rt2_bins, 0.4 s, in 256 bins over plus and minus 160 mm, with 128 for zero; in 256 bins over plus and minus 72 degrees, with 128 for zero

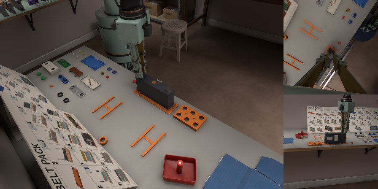R 573 -349 121, 0 0 -100, -41 91 0, 22. Base. Camera 1051 -761 606, -54 46 -71, 71 70 -9

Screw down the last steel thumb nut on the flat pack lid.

0 128 128 128 128 128 129 203 128 128 128
